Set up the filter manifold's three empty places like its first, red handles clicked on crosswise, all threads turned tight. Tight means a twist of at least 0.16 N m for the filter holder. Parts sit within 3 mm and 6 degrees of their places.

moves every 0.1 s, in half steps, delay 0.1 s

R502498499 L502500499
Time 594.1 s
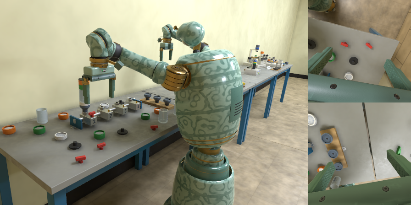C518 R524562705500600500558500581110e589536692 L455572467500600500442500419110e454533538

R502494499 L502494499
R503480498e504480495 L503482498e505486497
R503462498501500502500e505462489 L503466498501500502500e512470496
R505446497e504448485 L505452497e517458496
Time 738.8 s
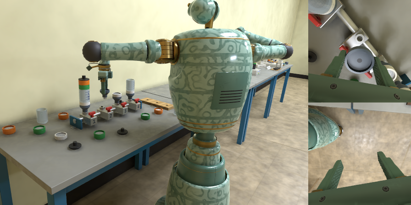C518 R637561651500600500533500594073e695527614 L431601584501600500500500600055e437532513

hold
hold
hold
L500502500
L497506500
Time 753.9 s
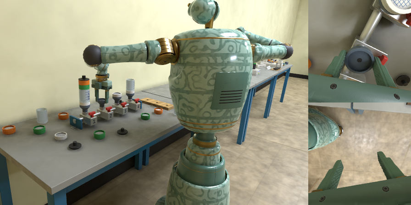C518 R637561651500600500533500594073e695527614 L430612584500600500582501443055e437536515

L499500498499614498500
L499500498499612498500
L499500498499612498500
L499500498499614498500
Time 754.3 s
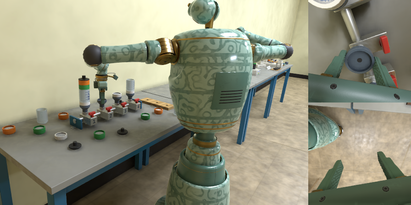C518 R637561651500600500533500594073e695527614 L430612584500600500514500401055e437536515

L500500500500614500500
L500500500500614500500
L500500500500590500500
L500500500500546500500
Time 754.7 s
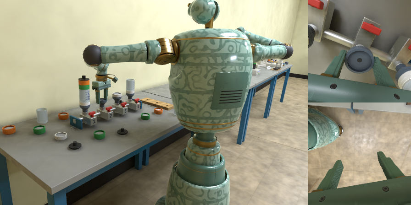C518 R637561651500600500533500594073e695527614 L430612584500600500434500425055e437536515

hold
hold
L500500500500500500513
hold
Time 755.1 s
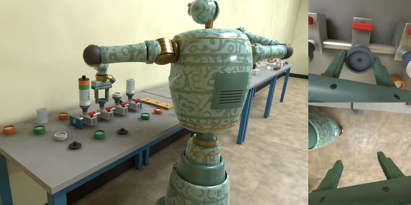C518 R637561651500600500533500594073e695527614 L430612584500600500430500429068e437536515

hold
hold
L499498498500492500500
L500498500500454500500
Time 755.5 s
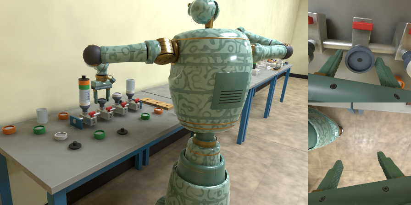C518 R637561651500600500533500594073e695527614 L430612584500600500434500425068e437536515

L500498500500414500500
L502500499500392500500
L500498500500386500500
L500498500500386500500
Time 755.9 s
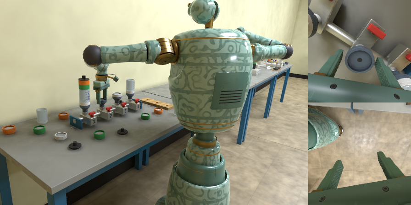C518 R637561651500600500533500594073e695527614 L430611584500600500504500400068e437536515

L500500500500386500500
L500500500500386500500
L500500497498386501500
L502498499498386501500
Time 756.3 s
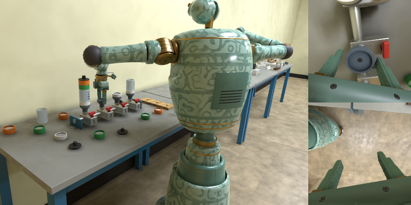C518 R637561651500600500533500594073e695527614 L430612584500600500576500435068e437537515

L500498500500386500500
L500500500500386500500
L499500498500386500500
L500500500500386500500
